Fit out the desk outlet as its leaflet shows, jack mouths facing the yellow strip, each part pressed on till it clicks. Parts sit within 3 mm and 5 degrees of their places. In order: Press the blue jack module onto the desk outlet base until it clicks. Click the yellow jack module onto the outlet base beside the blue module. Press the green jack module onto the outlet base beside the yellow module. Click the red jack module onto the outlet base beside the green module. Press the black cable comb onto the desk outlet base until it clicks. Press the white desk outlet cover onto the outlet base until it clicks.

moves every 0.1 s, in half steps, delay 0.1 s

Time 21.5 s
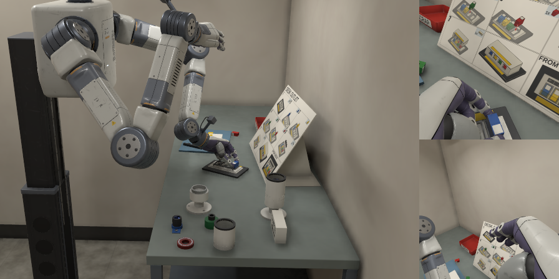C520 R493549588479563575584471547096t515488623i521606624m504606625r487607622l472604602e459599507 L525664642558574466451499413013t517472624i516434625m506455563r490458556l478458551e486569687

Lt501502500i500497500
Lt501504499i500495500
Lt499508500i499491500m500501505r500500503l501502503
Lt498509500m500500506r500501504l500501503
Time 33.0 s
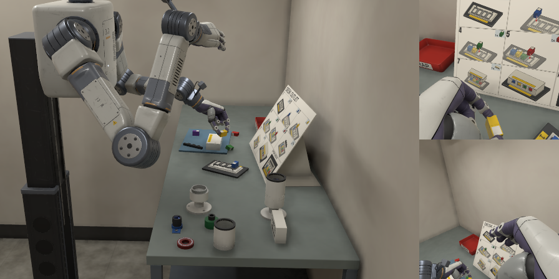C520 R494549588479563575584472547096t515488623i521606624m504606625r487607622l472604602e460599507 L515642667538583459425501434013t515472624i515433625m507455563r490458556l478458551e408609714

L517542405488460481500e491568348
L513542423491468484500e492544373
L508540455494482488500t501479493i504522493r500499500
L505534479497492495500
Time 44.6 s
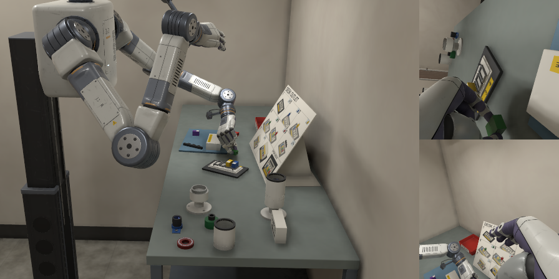C520 R494549588479563575584472547096t515488623i521606624m504606625r487607622l472604602e459599507 L526664674547584473549501587007t515469624i515439624m507455562r490457556l478458551e446591721

L498520500
L500516500
hold
hold
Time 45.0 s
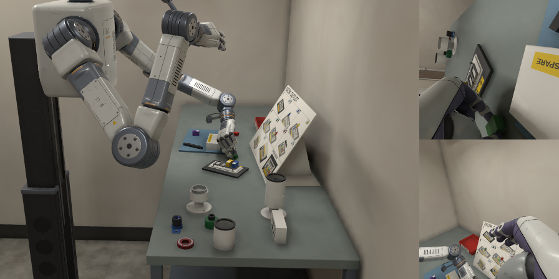C520 R494549588479563575584472547096t515488623i521606624m504606625r487607622l472604602e459599507 L526668674547584473549501587007t515469624i515439624m507455562r490457556l478458551e446593719

L500502500
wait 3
Lt501489497i502510497
Lt501500500i500501500
Lt500502500i500498500
Lt500504500i500496500
Lt500504500i500496500
hold
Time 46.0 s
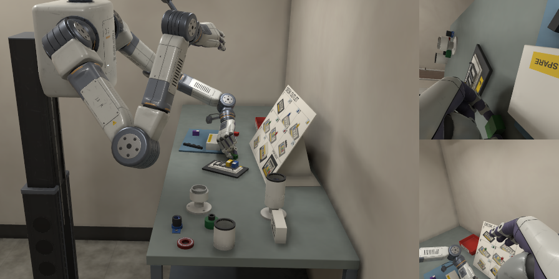C520 R494549588479563575584472547096t515488623i521606624m504606625r487607622l472604602e459599507 L526669674547584473549500587012t514472624i515435625m507455562r490457556l478458551e446593719

Lt500503500i500497500m500501504r500501502l500501501
hold
Lm500501505
L500498500i500499500m500500505r500503503l501501505
L500486498500496500500t501501501i500499501m500500506r500502506l500500504
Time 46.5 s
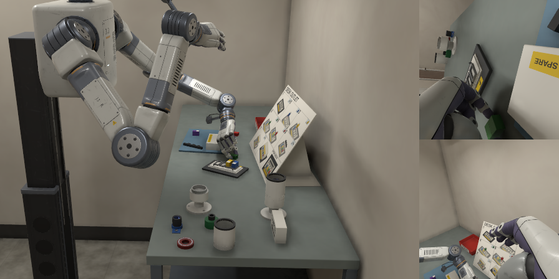C520 R494549588479563575584472547096t515488623i521606624m504606625r487607622l472604602e459599507 L526669674547584473549501587016t514475624i515432625m507456566r490458557l478459552e446593719

L500464498500486502500i500499501m499500505l501501503
L497450495503472507500t501507500i500492500r500500504l500500502e477468538
L494448488505460513500t500507500m500500502r500499503e479460540
L494454482506452520500m500500502r500500502l500500502
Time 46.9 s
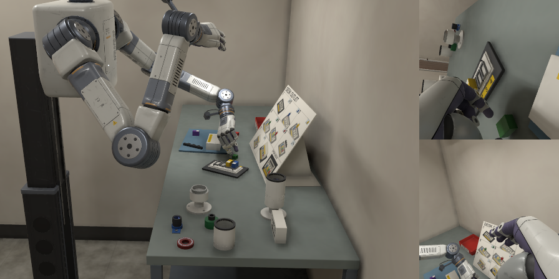C520 R494549588479563575584472547096t515488623i521606624m504606625r487607622l472604602e459599507 L526662673548585478540501592019t515477625i515429626m506456572r490460563l478460556e443589723

L496462481503450523500r500500502
L496472481503448521500l500500502
L496476483502446519500
L494478482499446512500
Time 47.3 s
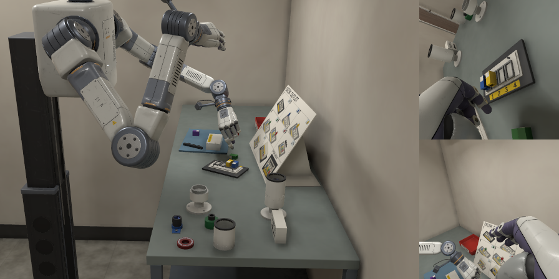C520 R494549588479563575584472547096t515488623i521606624m504606625r487607622l472604602e459599507 L524655670539592498505500600028t515483624i515423625m506457574r490460566l478460558e441582729

L492482482499444504500l501501501
L490488479501446494500e474510506
L490494481503452488500e463540494
L492498482506458483500e454566477
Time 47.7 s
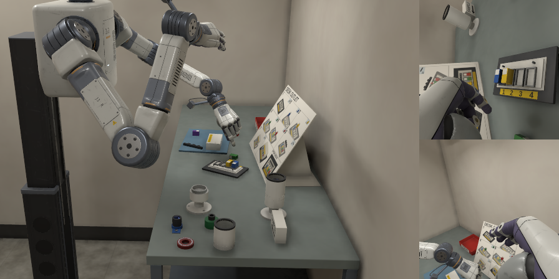C520 R494549588479563575584472547096t515488623i521606624m504606625r487607622l472604602e459599507 L522651667533593513467499594028t515483624i515423625m506457574r490460566l479461560e439580731

L495502485513458478500e446590457
L495506487518456475500e444602438
L495510487523456472500
L495512485527456473500
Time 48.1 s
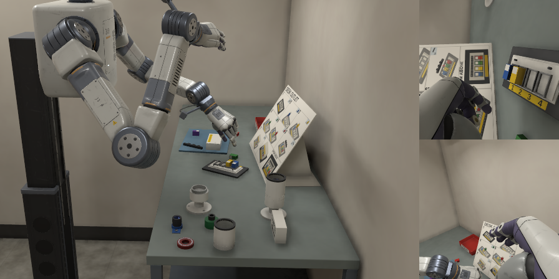C520 R494549588479563575584472547096t515488623i521606624m504606625r487607622l472604602e460599507 L521651664540586530440500580028t515483624i515423625m506457574r490460566l479461560e428597724

L497518487530456474500
L500526490530456476500
L501534496524468485500
L504534501516482493500
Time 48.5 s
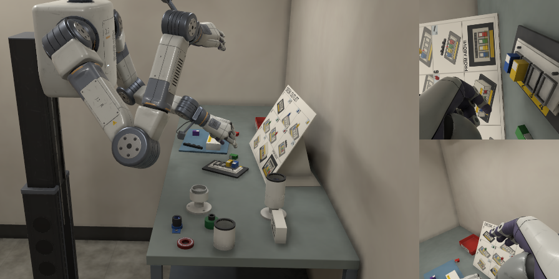C520 R494549588479563575584472547096t515488623i521606624m504606625r487607622l472604602e460599507 L521654663541570558418501557028t515483624i515423625m506457574r490460566l479461560e421615704

L503524505509492498500
hold
L500504502
L500502500
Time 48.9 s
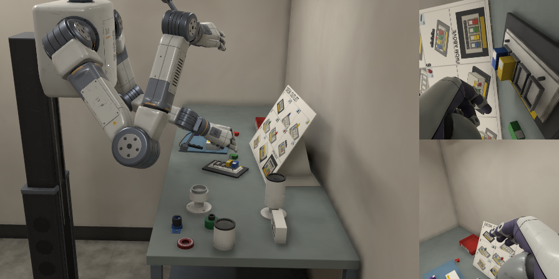C520 R494549588479563575584472547096t515488623i521606624m504606625r487607622l472604602e460599507 L521658664538564566413500549028t515483624i515423625m506457574r490460566l479461560e420619698

hold
hold
L506514512
L512528521500502500500
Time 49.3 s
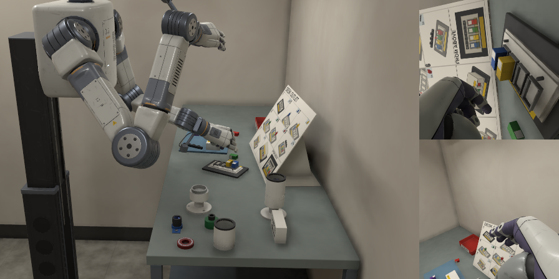C520 R494549588479563575584472547096t515488623i521606624m504606625r487607622l472604602e460599507 L521658663538564566413500550028t515483624i515423625m506457574r490460566l479461560e420619698

L515534526
L513532523
L510526519
L507520514t500495500i500504500
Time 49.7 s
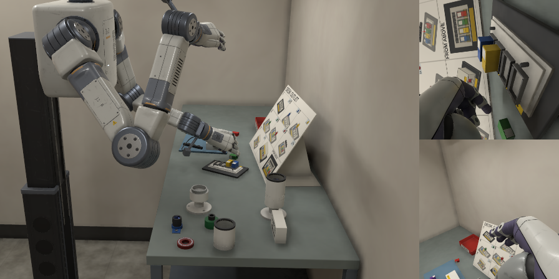C520 R494549588479563575584472547096t515488623i521606624m504606625r487607622l472604602e460599507 L524664668538564566413500550028t515483624i515423625m506457574r490460566l479461560e421618699

L506518512
L506516512
L505510507e505496507
Lt501491498i501509499m500500498r500499498l500500498
